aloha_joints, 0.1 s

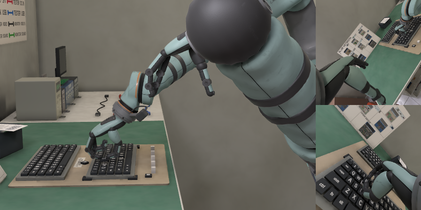R joints 129 71 -109 111 87 -57 82, 615 -166 847, 0 0 -100, 98 19 0, 5, tips 14 26 90, 15 51 91, 5 37 56. L joints 147 78 -66 132 150 -122 132, 384 129 1064, 0 0 -100, -100 0 0, 81, tips 13 10 103, 18 -89 104, 3 -90 105. Torso joints 90. Base. Camera 274 975 1183, 17 -97 -17, -98 -17 -1
[2.571, 1.353, -1.144, 2.310, 2.622, -2.135, 2.298, 1.00, 0.013, 0.010, 0.103, 0.018, -0.089, 0.104, 0.003, -0.090, 0.105, 2.256, 1.245, -1.894, 1.936, 1.515, -0.993, 1.427, 0.06, 0.014, 0.026, 0.090, 0.015, 0.051, 0.091, 0.005, 0.037, 0.056, 0.090, 0.000, 0.000, 0.000]

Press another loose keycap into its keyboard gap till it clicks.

[2.571, 1.353, -1.144, 2.310, 2.622, -2.135, 2.298, 1.00, 0.013, 0.010, 0.103, 0.018, -0.089, 0.104, 0.003, -0.090, 0.105, 2.255, 1.246, -1.894, 1.935, 1.515, -0.993, 1.426, 0.00, 0.015, 0.029, 0.089, 0.015, 0.048, 0.090, 0.005, 0.036, 0.056, 0.090, 0.000, 0.000, 0.000]
